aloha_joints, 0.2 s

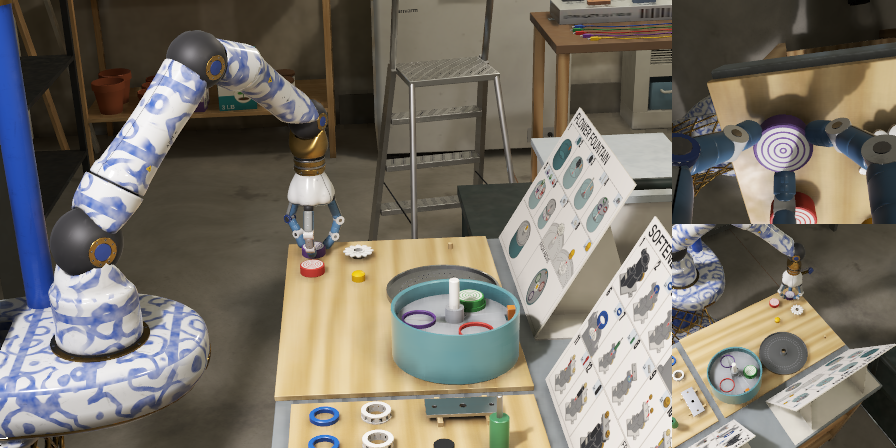R joints -35 38 13 92 -9 52 92, 422 352 31, -1 0 -100, 76 -65 0, 39, tips 0 -28 146, 23 13 147, -24 14 147. Torso joints 509. Base. Camera 375 -1635 879, 4 93 -38, 100 -7 -5
[-0.614, 0.656, 0.219, 1.602, -0.165, 0.909, 1.605, 0.27, 0.000, -0.028, 0.146, 0.023, 0.013, 0.147, -0.024, 0.014, 0.147, 0.509, 0.000, 0.000, 0.000]

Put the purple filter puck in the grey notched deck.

[-0.614, 0.656, 0.219, 1.601, -0.165, 0.909, 1.605, 0.17, 0.000, -0.019, 0.144, 0.014, 0.008, 0.143, -0.014, 0.007, 0.143, 0.509, 0.000, 0.000, 0.000]
